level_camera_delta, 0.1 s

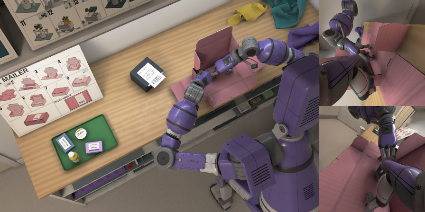R 317 1367 694, 0 100 1, -95 0 -30, 31, tips 16 15 107, 16 79 108, 6 44 74, -10 40 66. L 192 1331 664, -31 74 60, -89 0 -46, 0, tips 17 -37 105, 19 -51 107, 7 -45 63, -10 -43 56. Base. Camera 1367, 1 93 36, 100 -1 0

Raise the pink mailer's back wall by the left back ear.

R502514500500500497503t502498498i499504504m500500500r500500500 L502511494507500504500t503483489i504516488m500500500r500500500 B500500500
